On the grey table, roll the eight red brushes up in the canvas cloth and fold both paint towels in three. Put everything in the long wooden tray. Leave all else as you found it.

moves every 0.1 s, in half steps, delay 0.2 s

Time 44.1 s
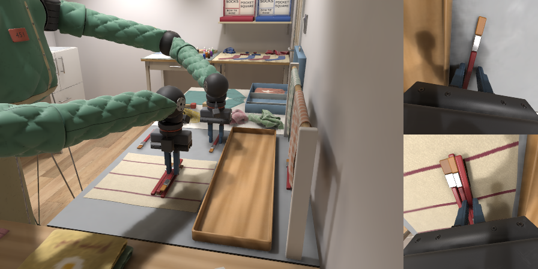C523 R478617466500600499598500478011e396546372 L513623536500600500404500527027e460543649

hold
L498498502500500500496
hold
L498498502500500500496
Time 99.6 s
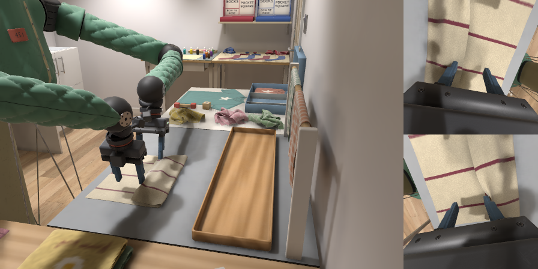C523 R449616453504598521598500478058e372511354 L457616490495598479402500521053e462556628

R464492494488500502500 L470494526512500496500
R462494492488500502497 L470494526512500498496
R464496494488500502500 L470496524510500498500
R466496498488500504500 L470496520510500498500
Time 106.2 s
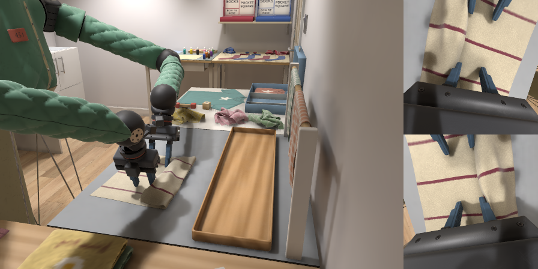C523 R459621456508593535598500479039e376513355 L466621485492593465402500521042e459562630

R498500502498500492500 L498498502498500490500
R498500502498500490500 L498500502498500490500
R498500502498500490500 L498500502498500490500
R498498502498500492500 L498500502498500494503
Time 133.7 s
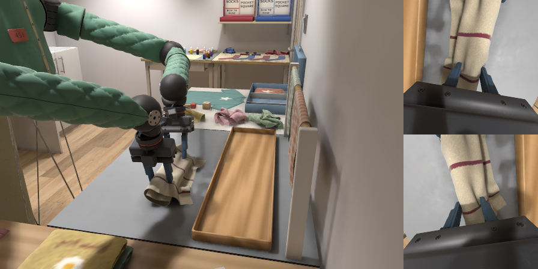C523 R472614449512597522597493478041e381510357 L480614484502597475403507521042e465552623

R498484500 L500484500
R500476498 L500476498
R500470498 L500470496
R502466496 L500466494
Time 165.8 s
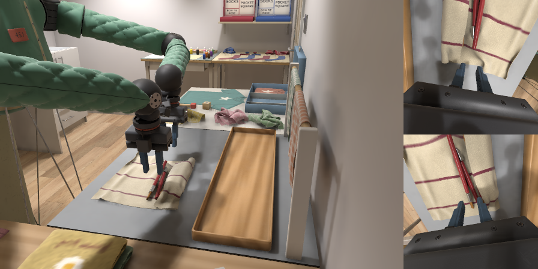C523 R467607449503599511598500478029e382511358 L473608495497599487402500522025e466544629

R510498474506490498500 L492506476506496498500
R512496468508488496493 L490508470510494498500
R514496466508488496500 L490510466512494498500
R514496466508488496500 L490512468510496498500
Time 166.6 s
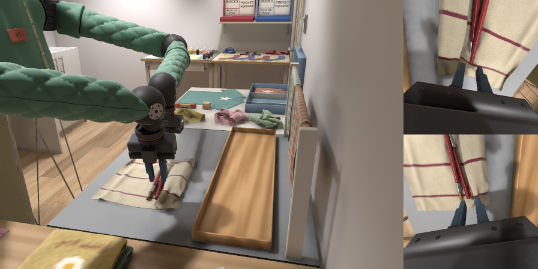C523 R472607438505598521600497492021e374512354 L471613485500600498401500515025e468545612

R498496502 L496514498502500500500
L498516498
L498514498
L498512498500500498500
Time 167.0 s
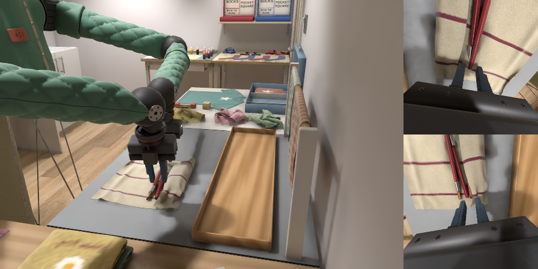C523 R472607438505598521600497492021e373512354 L471616484499600499401500516025e468546610

L496510500
L496510500
L498506500500500500500
L498502500
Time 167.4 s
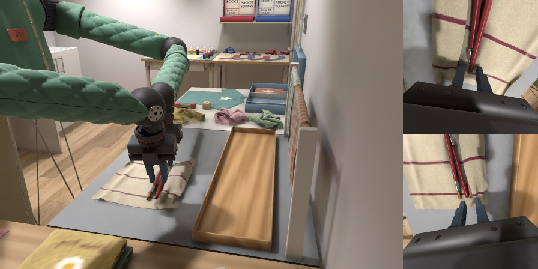C523 R472607438505598521600497492021e373512354 L471619483500600499401500516025e468547609

L498500502
hold
hold
hold
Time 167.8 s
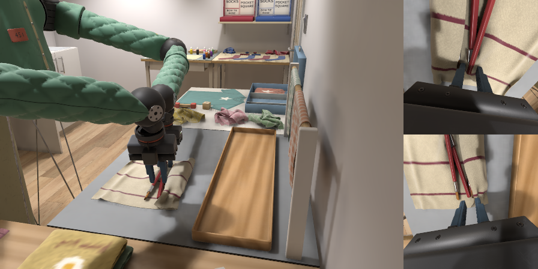C523 R472607438505598521600497492021e374512354 L471620483500600500401500516026e468548609

hold
hold
L498498502500500500497
hold
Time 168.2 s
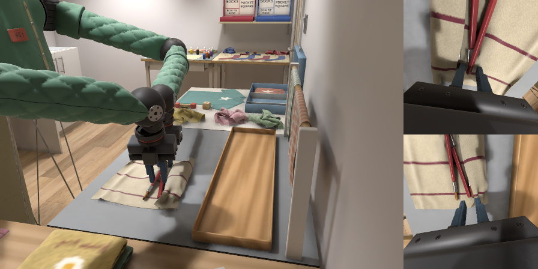C523 R472607438505598521600497492021e374512354 L471620483500600500401500516025e468548609

hold
L498496502500500500497
L498496502500500500497
hold
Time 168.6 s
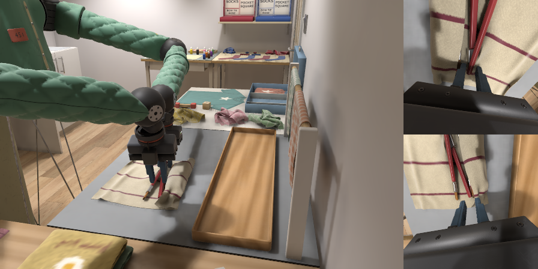C523 R472607438505598521600497492021e374512354 L471620483500600500401500516022e468548609

L500498502500500500497
hold
L498496502500500500497
hold
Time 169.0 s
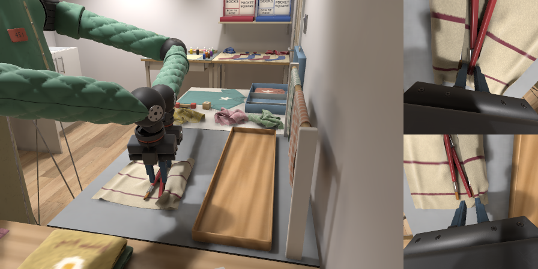C523 R472607438505598521600497492021e374512354 L471620483500600500401500516016e468548609

L498496500500500500497
hold
L498498502500500500497
hold
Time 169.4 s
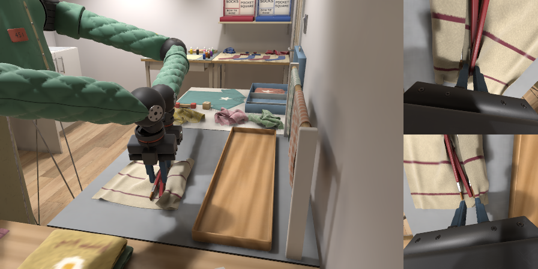C523 R472607438505598521600497492021e374512354 L471620483500600500401500516013e468548608

L498498502500500500497
hold
hold
hold
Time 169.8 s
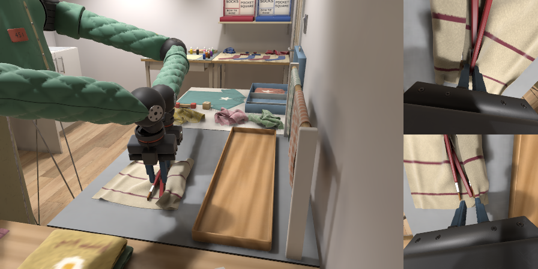C523 R472607438505598521600497492021e374512354 L471620483500600500401500515008e468548608

hold
L498494502498500500500
L496490502496500500500
L496486504494500500500
L496482504492500500500
L496482504492500502500
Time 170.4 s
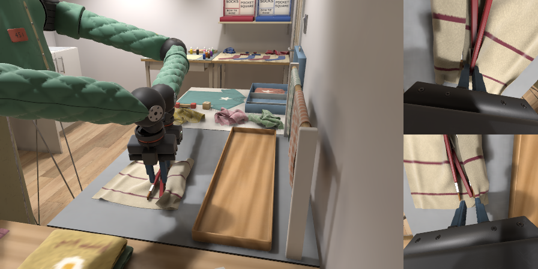C523 R472607438505598521600497492021e374512354 L470619483500600498401500516008e468548610

L494482502492500502500
L496486502494500502500
L496488502
L498492502498500500500
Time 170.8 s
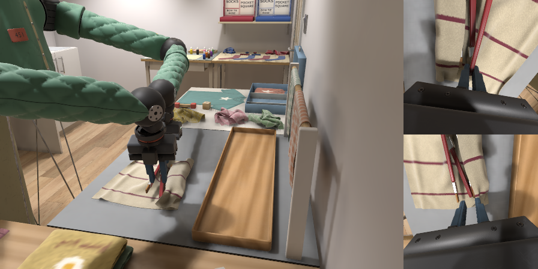C523 R472607438505598521600497492021e373512354 L470616483499600493401500515008e467548613

L498494502498500500500
L498496502
hold
hold
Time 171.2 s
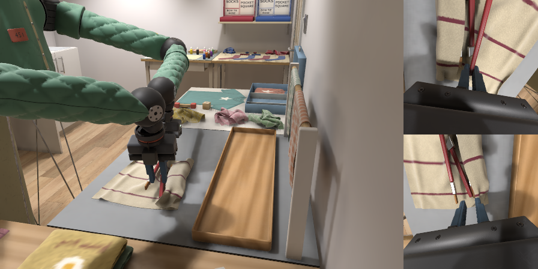C523 R472607438505598521600497492021e373512354 L470615483498600492401500516008e467548614

L498498502500504500500
L496500504500508498500
L494502504502514498500
L494502504504518498500
L494504504504522498500
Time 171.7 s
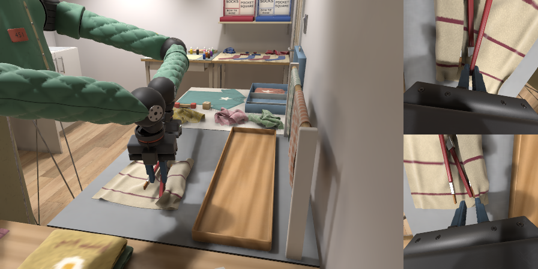C523 R472607438505598521600497492021e373512354 L469616483499600492402500519008e467547614

L492506506506526496500
L492506506506528496500
L492504506506528498500
L492504506504524498500
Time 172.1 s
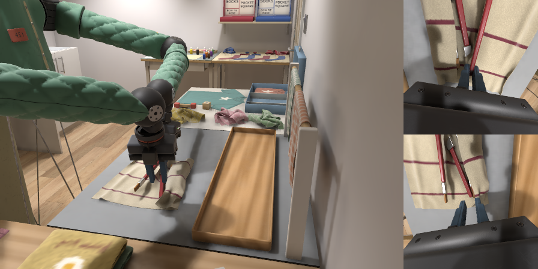C523 R472607438505598521600497492021e374512354 L468617484499600496406501535008e468545612

L492504504504522498500
L494502504502516500500
L496500502502512500514
hold
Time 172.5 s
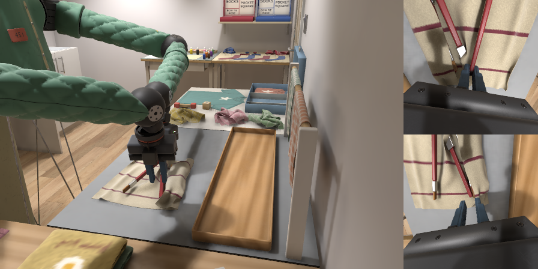C523 R472607438505598521600497492021e374512354 L467619485500600499414500551008e469544610

L498498502
hold
hold
hold
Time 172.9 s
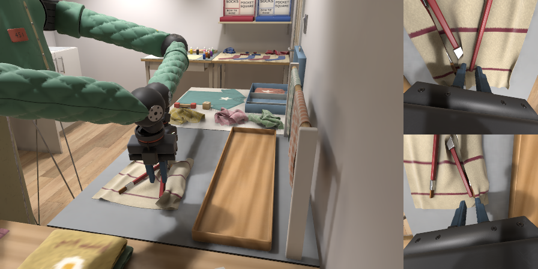C523 R472607438505598521600497492021e374512354 L467619485500600500416500554022e469544610

hold
hold
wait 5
L498490502
L498484502
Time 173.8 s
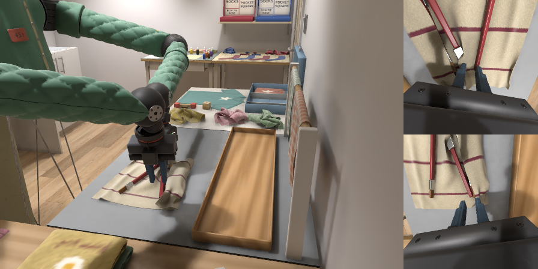C523 R472607438505598521600497492021e374512354 L467619485500600500416500554022e469544610

L498476502
L498474502
L498476502
R498498504 L500480502
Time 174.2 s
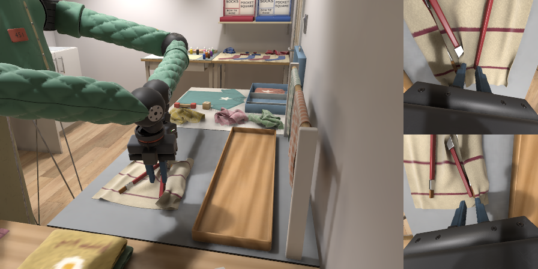C523 R472607438505598521600497492021e374512354 L467616485500600500416500554022e469542610

R498498512 L502488504496498500500
R498500522500498500500 L504494506492494502497
R498504536502494498500 L506500512486488504500
R496506548502492498500e534508514 L510500516480484506500
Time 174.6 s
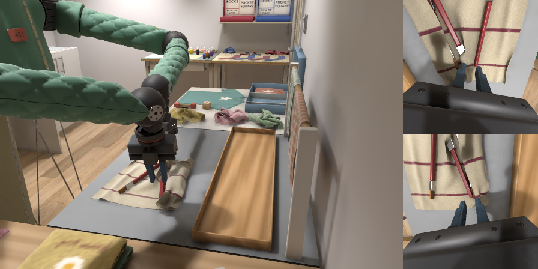C523 R472608440505598521600497492021e375512355 L468613485500600497415501552022e469542612

R496508558502492498500e542508518 L514502520476480508497
R496510562504492496500e544506520 L514502520474478510497
R494510560504492496500e538512518 L516502520472478510500
R494508556504494498500e538512518 L514502520472478512500
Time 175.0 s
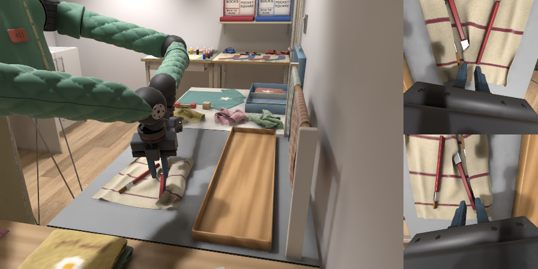C523 R472610450505597523600495498021e381513357 L470614488496598482408503540016e466548624

R496506542502496498500 L514500518474480512500
R498504528502496498500 L512502516478482510500
L508500512484486508500
R498498504 L504498508490492506497
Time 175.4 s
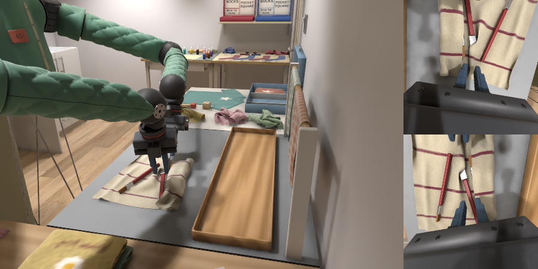C523 R471612459506597525600494501021e385515360 L474615492492593464403502526016e460556637

L502498504494496504500
hold
hold
hold
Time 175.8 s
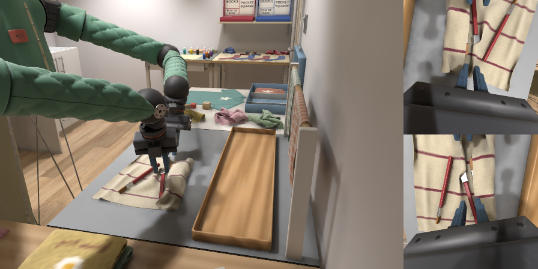C523 R471612459506596526600493502021e386515360 L474615493490591459402500522013e458558640

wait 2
R496500508502500500500 L498498502
R494502514504498498497 L498500502
R494508520508498496500 L498504502
R494512524510498496500 L498506502
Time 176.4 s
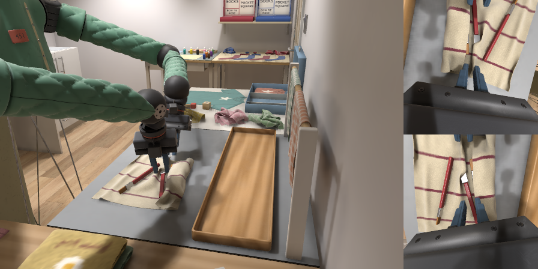C523 R471613461506596527600493502021e386515360 L475616493491591459402500522013e458558640

R494514522510498498500 L498508500
R496512518506498498500 L498508500
R496514512504498498500 L498510502
R496514506 L498512502
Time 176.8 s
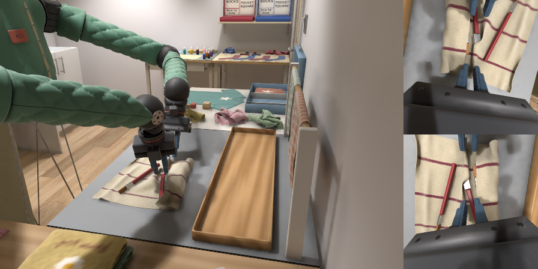C523 R470616464507594533600491503018e386518360 L475618493491591459402500522013e458559640

R498514502 L498512502
R498512502 L498510500
R498514504 L498508502
R498516502 L498506502
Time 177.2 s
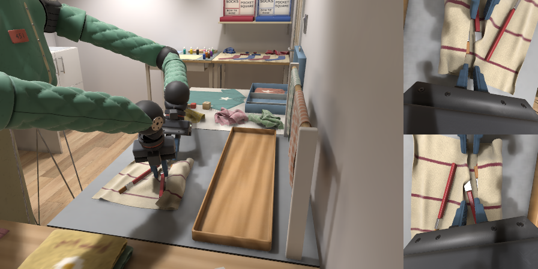C523 R470619465508594534599490504018e386520360 L475621493491591459402500522013e458560639

R500510502 L500504502
R498502502
L498500502
R498498504
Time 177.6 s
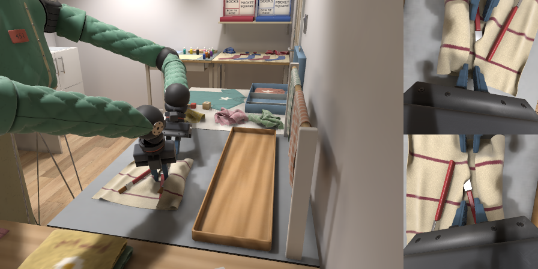C523 R470622465508594534599491504018e386521361 L475622493490591459402500522013e457561639

hold
hold
hold
R498496502500500500497
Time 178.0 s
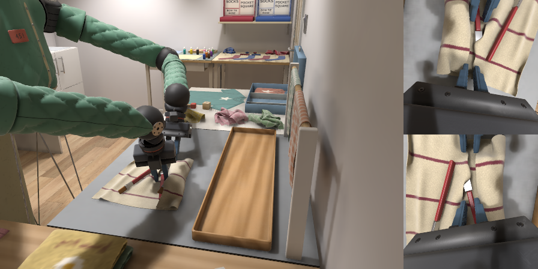C523 R470622465508594534599491504018e387521361 L475622493490591459402500522013e457561639

R498496502500500500497
R500496502500500500497
R500496502498500500497
R498496502498500500497
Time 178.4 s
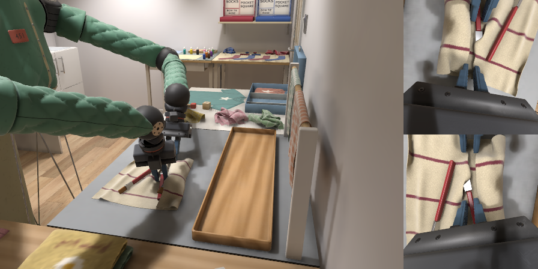C523 R470622465508594534599491504014e387521361 L475622493490591459402500522013e457561639

R498498502500500500497
hold
hold
R498496502500500500496
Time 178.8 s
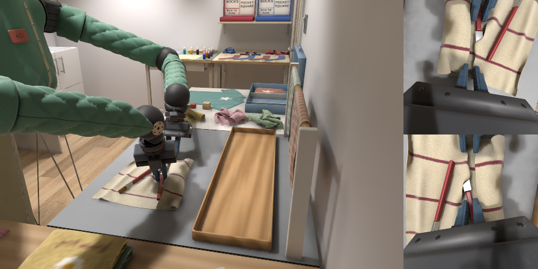C523 R470622465508594534600491504011e387521361 L475622493490591459402500522013e457561639

R498496502500500500506
hold
hold
hold
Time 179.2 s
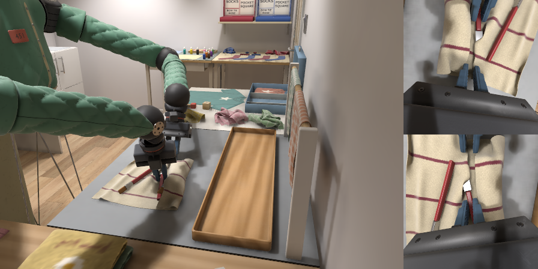C523 R470622465508594534600491504011e387521361 L475622493490591459402500522013e457561639

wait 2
R498498500
R498496498500502500500
R498496496
R498496494500502500500
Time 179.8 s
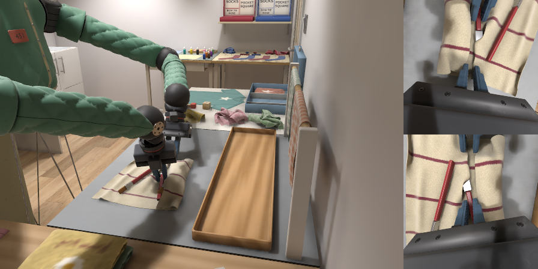C523 R470621465508594534600491503011e386521361 L475622493490591459402500522013e457561639

R496496492500504502500
R496494490
R496494488500504502500
R498496488
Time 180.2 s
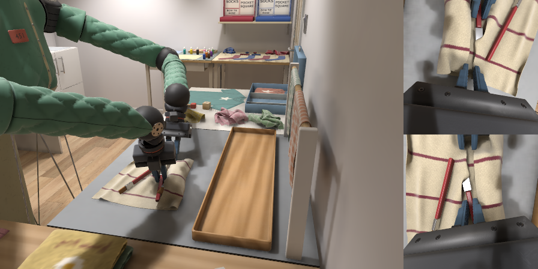C523 R470621463507594534600492501011e385521360 L475622493490591459402500522013e457561639

R498496488
R496496488498502500500
R496494486498504500500e500496500
R496494486500504500500e500494500
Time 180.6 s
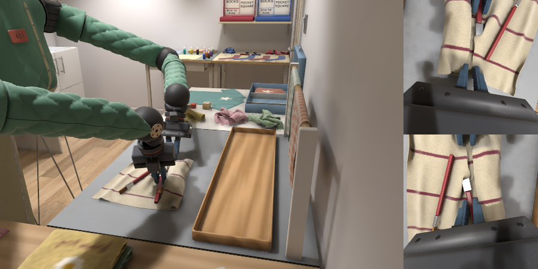C523 R470621460508594534600492499011e383521359 L475622492490590458402500522013e457561639

R498494484
R496496484500502502500
R496496484
R496496484498504500500
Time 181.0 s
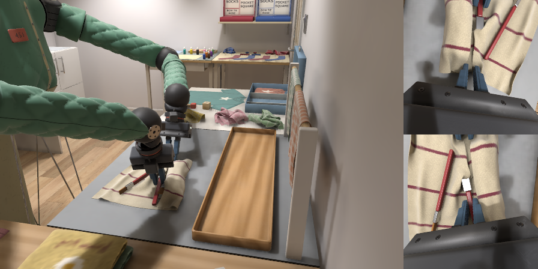C523 R469621457508594534600493498011e381519358 L474622492490591459402500522013e457561639

R496496484
R496494486500502500500
R496496488
R496496488500502502500
